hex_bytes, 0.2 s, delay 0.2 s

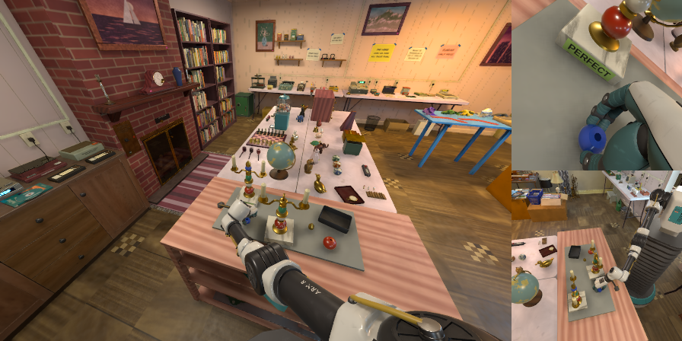R -48 742 586, 0 100 0, 32 0 95, 29, tips 14 24 124, 24 67 126, 6 68 125, -10 43 56, -22 41 51. Base. Camera 1556, 0 58 81, 100 0 0

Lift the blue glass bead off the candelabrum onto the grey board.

8047FE7FF80180080FDB58007E68068028118017FA80F7FD800800800800800800800800800
